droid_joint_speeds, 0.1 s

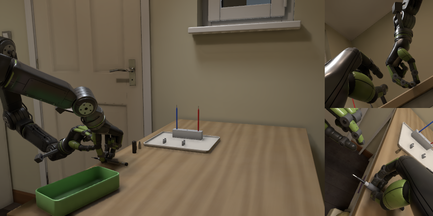R joints 85 1 -117 58 -52 33 137, 522 110 14, -1 1 -100, 18 98 1, 6, tips 16 36 124, 24 57 124, 7 56 125, -10 43 56, -22 42 51. L joints -15 22 -19 94 19 44 -7, 440 173 37, 95 -26 -18, -15 10 -98, 5, tips 15 -32 124, 16 -62 126, 6 -43 74, -10 -40 66, -21 -39 59. Torso joints 369. Base. Camera 929 -666 317, -27 95 -17, 96 27 -2

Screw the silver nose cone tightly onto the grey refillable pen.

[0.00, 0.00, 0.00, 0.00, 0.00, 0.00, 0.00, 1.00, 0.000, 0.000, 0.000, 0.000, 0.000, 0.000, 0.000, 0.000, 0.000, 0.000, 0.000, 0.000, 0.000, 0.000, 0.000, -0.26, 0.69, 0.51, 1.03, 0.40, -1.68, 0.19, 0.94, 0.000, 0.000, 0.000, 0.000, 0.000, 0.000, 0.000, 0.000, 0.000, 0.000, 0.000, 0.000, 0.000, 0.000, 0.000, 0.000, 0.000, 0.000, 0.00]
